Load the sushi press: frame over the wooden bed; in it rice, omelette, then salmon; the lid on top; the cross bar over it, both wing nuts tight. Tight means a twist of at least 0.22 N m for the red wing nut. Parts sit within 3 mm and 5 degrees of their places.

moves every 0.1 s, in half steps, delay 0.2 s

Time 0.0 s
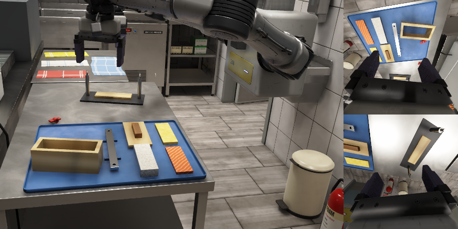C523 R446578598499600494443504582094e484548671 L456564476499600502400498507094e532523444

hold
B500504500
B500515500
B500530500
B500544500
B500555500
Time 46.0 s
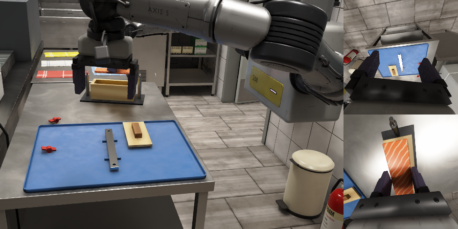C523 R440611620469595499499501600049e529560655 L470564418498600502400498507094e548526392

R500512500
hold
hold
hold
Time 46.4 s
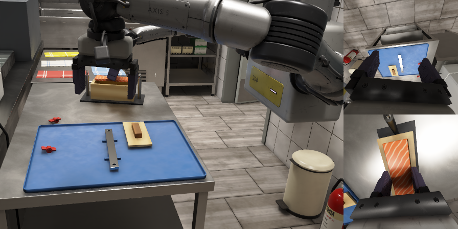C523 R440618620468595500500500600049e528562655 L470564419499600502400498507094e548526392

R500502500
R500506500500498500500
R502512499
R502514499501498502500
R502512499
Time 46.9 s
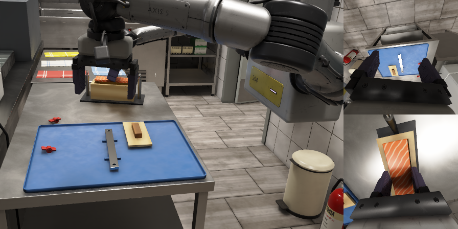C523 R440620620468595499499500600049e528562655 L470564418499600502400498507094e548526392

R500510500500500500510
hold
hold
hold
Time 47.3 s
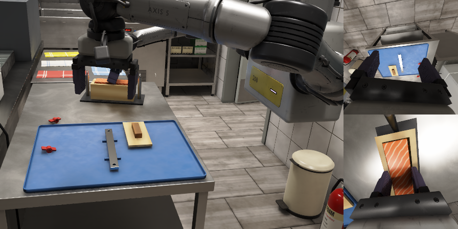C523 R441622620468595499498500600049e528562655 L470564418499600502400498507094e548526392

hold
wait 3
R500490500
R500476500
R502452499
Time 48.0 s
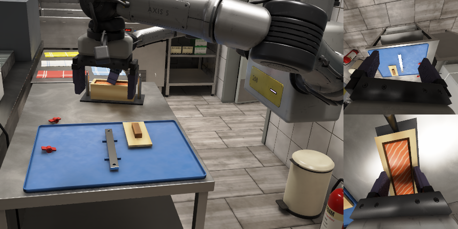C523 R441622620468595499498500600059e528562655 L470564418499600502400498507094e548526392

R502438496500498500500
R504438483500490500500
R511450470500482500500
R518470450500474500500
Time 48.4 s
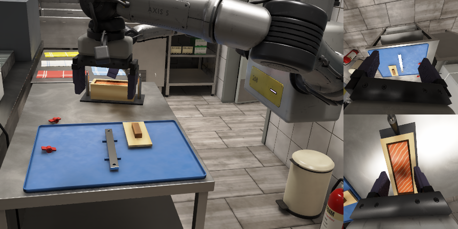C523 R441612619468595499497500600059e529560656 L470564419499600502400498507094e548526392

R524488438500466500500
R526500428500462500500
R528504427500460500497
R528508427500460500500e487496490
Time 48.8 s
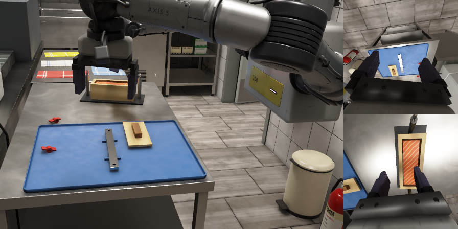C523 R445606609469595493477500597059e529560655 L470564418499600502400498507094e548526392

R528508427500460500500e485494489
R528508427500460500497
R529510426499460498500
R529512426499460498497
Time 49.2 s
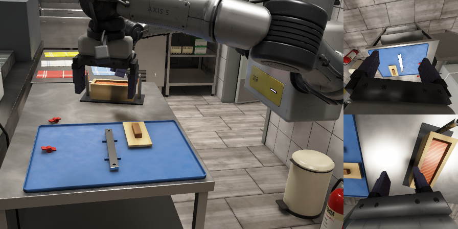C523 R450608594472595485451499587053e525559653 L470564418499600502400498507094e548526392

R528512427500460500500
R529514429500460500497
R529516429500460500500
R529516429499460498497e468498475 Le500500500
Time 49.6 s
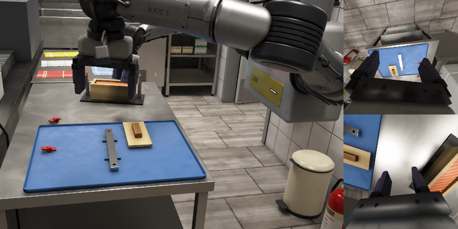C523 R455610581477595478431500573050e521560651 L470564418499600502400498507094e548526392

R529516429499460498500
R529518429500460500497
R530520427498460501500
R530522427498460501500
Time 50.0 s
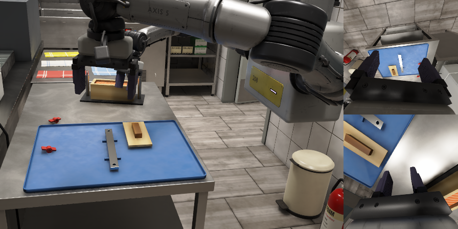C523 R462613565485595472412500547041e513560644 L470564419499600502400498507094e548526392

R530524430499460498500
R530524430500460500500e460504458
R529524429500460500500
R529526429500460500500
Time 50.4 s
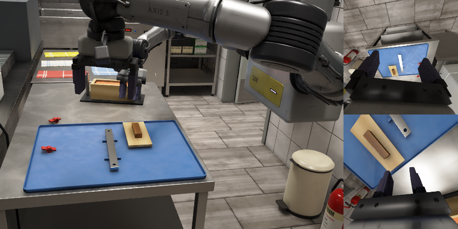C523 R467617552492595469403500524041e507562639 L470564419499600502400498507094e548526392

R529528431499460498500
R527526436500462500500
R523524444500468500500
R518516459500478500500
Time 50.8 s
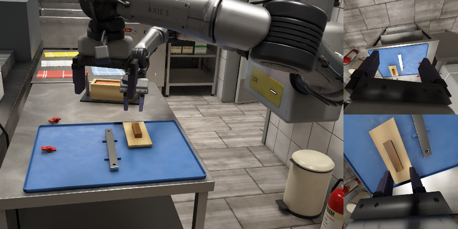C523 R474623536503595468400500492041e497565626 L470564418499600502400498507094e548526392

R511510475500486500500
R505504491500492500500
R502502496
hold
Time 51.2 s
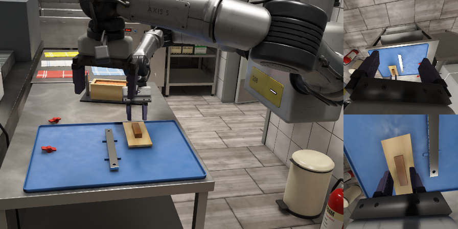C523 R477626528507595469403500478041e494567620 L470564418499600502400498507094e548526392

hold
hold
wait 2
R500500503
hold
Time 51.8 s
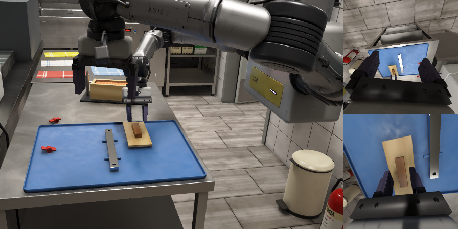C523 R477627528508595469403500476041e493567620 L470564419499600502400498507094e548526392

hold
hold
R499512498
R499524498
R500538497
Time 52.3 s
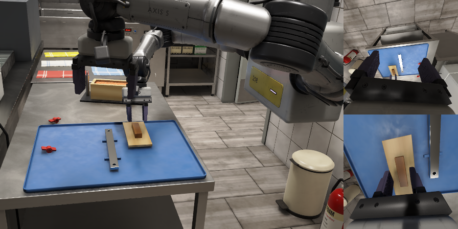C523 R477627528508595469403500476041e493567620 L470564418499600502400498507094e548526392

R502542499e499516496
R500534500e499512496
R500520500e500506500
Re500504500
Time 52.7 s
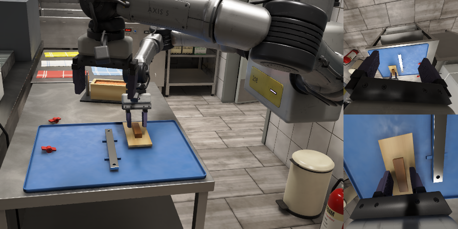C523 R477634528508595469403500476041e493570619 L470564418499600502400498507094e548525392

hold
hold
R500500500498500501460
hold
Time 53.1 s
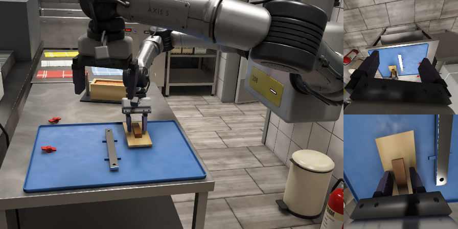C523 R477636528508595469403500476041e493571619 L470564418499600502400498507094e548526392

hold
hold
hold
hold
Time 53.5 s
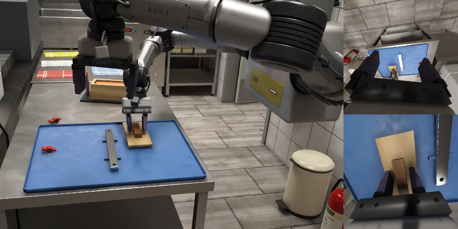C523 R477636528507594468403499476030e493571619 L470564418499600502400498507094e548526392

hold
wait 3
R498488501
R497474505502502499500
R491458518500510500500
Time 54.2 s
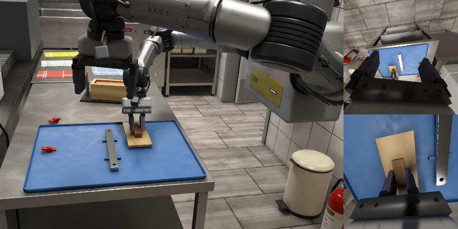C523 R477636528507594468403499476023e493571619 L470564418499600502400498507094e548526392

R486448536500520500500
R478448555499530498500
R472454566500536500500e535472554
R468460571500540500500e540476557
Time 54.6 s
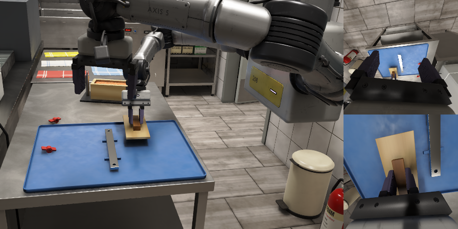C523 R476628531505594468401500483023e495568623 L470564418498600502400498507094e548526392

R470462573500542500500e541478552
R470464573500542500500
R470464573500542500500
R469468575500542500500
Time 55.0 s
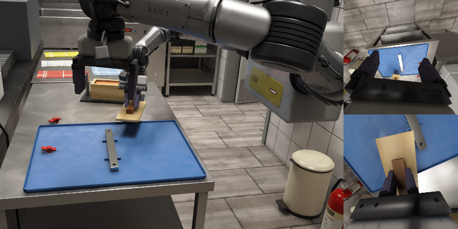C523 R470620545497594467401500511023e503563634 L470564418498600502400498507094e548526392

R469470575500542500500
R470472573500542500500
R470472573502542499500
R468474574502540499500
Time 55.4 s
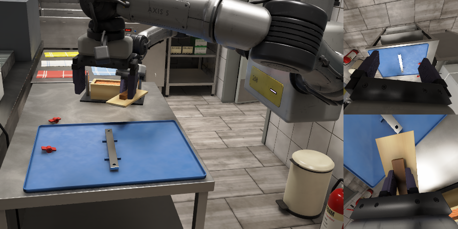C523 R463612562486594470410500543023e514560645 L470564419499600502400498507094e548526392

R469476575500540500500
R471480574500542500500
R471480574500542500500
R470482573501542502500e527492517
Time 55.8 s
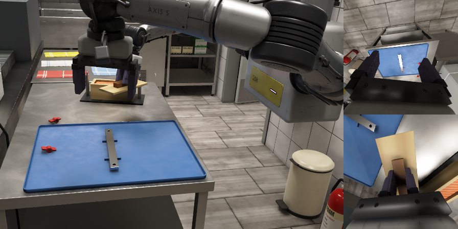C523 R457608575479594474423501564023e520560650 L470564418498600502400498507094e548526392

R469484575501542502500e523494515
R469486575500542500500e522496513
R471488577500542500500e520498512
R471490574500540500500
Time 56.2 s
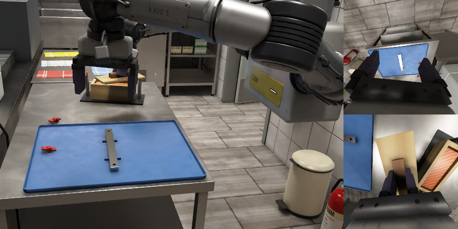C523 R451604593472594483449500586023e526559654 L470564418498600502400498507094e548526392

R471492574500540500500
R472494576502542499500
R472498573502540499500
R476510562501534502500
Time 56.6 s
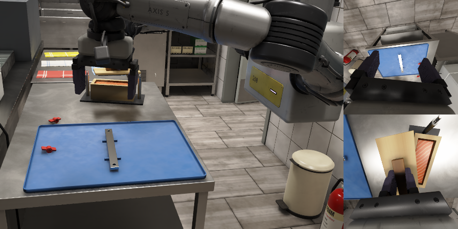C523 R446602606469594490472501596023e529558655 L470564418499600502400498507094e548526392

R483528545501526502500
R491548526500514500500
R495558509500506500500
R498550501
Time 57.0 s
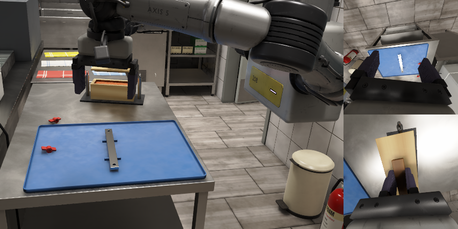C523 R441604619467595499497500600023e529559656 L470564419498600502400498507094e548526392

R500530500
R500514500
R500506500
hold
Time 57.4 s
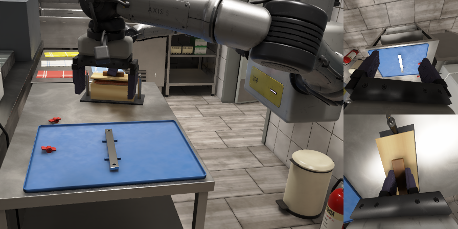C523 R440614620467595500500500600023e529561655 L470564418499600502400498507094e548526392

hold
R500502500
R500506500
R502514499
R500516497
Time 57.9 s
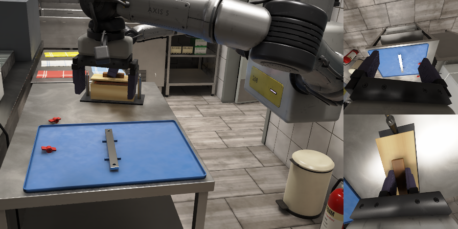C523 R440615620467595500499500600023e529561655 L470564418499600502400498507094e548526392

R500516500
R498512501500500500513
R500508500
hold
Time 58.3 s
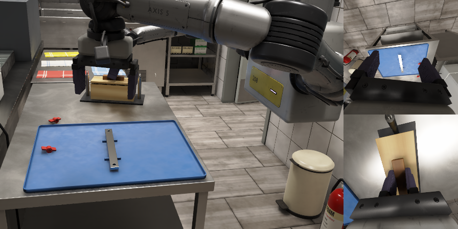C523 R440618620467595500499500600023e528562655 L470564418499600502400498507094e548526392

hold
hold
hold
hold
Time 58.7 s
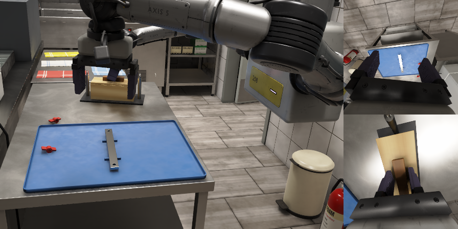C523 R440619620467595500499500600036e528562655 L470564418499600502400498507094e548526392

hold
R501484502
R501466502
R500438500
R499424498
R499430498e502482499
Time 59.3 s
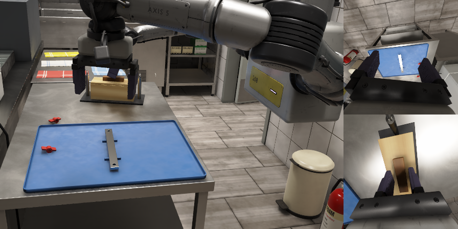C523 R441613620467595500499500600036e529561656 L470564418499600502400498507094e548526392

R500454500e499486498
R500478500e503490500
hold
hold
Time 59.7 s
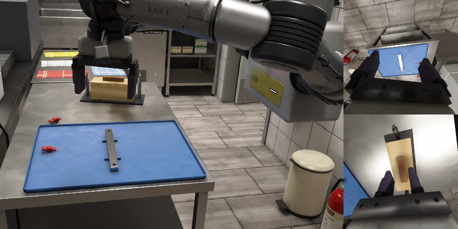C523 R440602620467595500499500600036e529559656 L470564419498600502400498507094e548525392

hold
B500500501
B500500509
B500500525
B500500543
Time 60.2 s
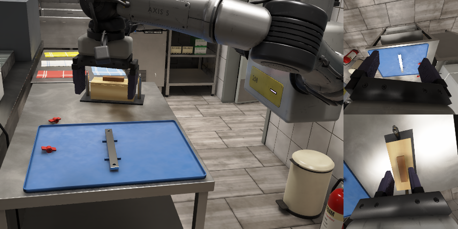C523 R440602620467595500499500600036e529558656 L470564418499600502400498507094e548526392

B500501558
B500501567
B500501570
B500501567
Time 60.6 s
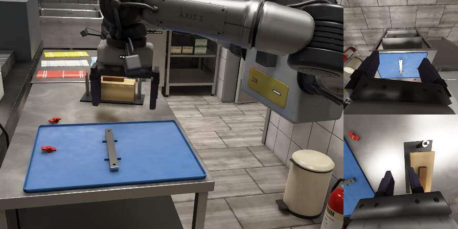C523 R427602594468595494484500599036e509558643 L488564400498600501400498492094e568526385

B500501559
B500501547
B500500529
B500500512
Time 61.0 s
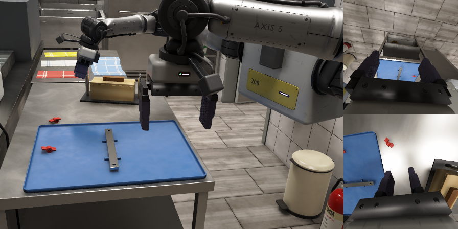C523 R417602563469595489467500595036e489558626 L510564382498600501403498475094e592526382

hold
hold
hold
hold
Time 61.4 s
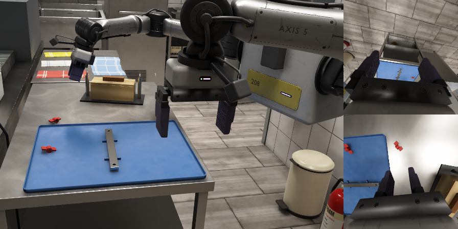C523 R416602560469595489465500594036e487558623 L512564380498600501404498473094e595526382

hold
hold
R505500493500496500500
R511500485500490500500
R521502469500480500500
